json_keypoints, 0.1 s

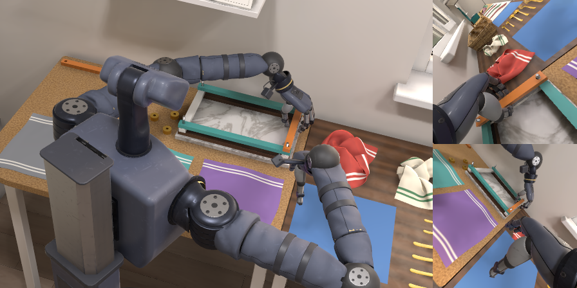R 405 -245 932, 0 0 -100, 74 67 0, 96, tips 15 -12 123, 21 106 124, 4 106 125, -13 107 122, -28 104 102. L 669 -71 856, 3 1 -100, -35 94 0, 28, tips 15 -25 124, 21 -68 126, 4 -69 126, -13 -69 121, -28 -70 109. Base. Camera -675 -733 2144, 59 42 -69, 63 -77 8
{"right": {"points": [405.6, -244.9, 1051.7, 362.3, -283.6, 931.7, 448.7, -206.2, 931.6], "thumb": [14.9, -12.0, 123.1], "index": [21.1, 105.6, 124.2], "middle": [4.0, 106.3, 125.3], "ring": [-12.5, 106.7, 121.6], "little": [-28.1, 104.4, 102.2]}, "left": {"points": [666.2, -72.4, 975.8, 660.9, -48.0, 855.9, 677.7, -93.4, 855.7], "thumb": [14.9, -24.9, 124.0], "index": [20.5, -68.0, 125.5], "middle": [4.1, -68.6, 125.7], "ring": [-12.7, -68.7, 121.1], "little": [-28.1, -70.4, 108.7]}, "base": [0.0, 0.0, 0.000]}

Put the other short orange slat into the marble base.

{"right": {"points": [405.3, -244.7, 1051.8, 361.9, -283.4, 931.9, 448.3, -206.0, 931.8]}, "left": {"points": [664.7, -66.1, 995.6, 659.1, -41.7, 875.7, 676.3, -87.0, 875.5], "thumb": [15.0, -24.4, 124.1], "middle": [4.2, -68.5, 125.8], "ring": [-12.6, -68.8, 121.1], "little": [-28.0, -70.6, 108.8]}}
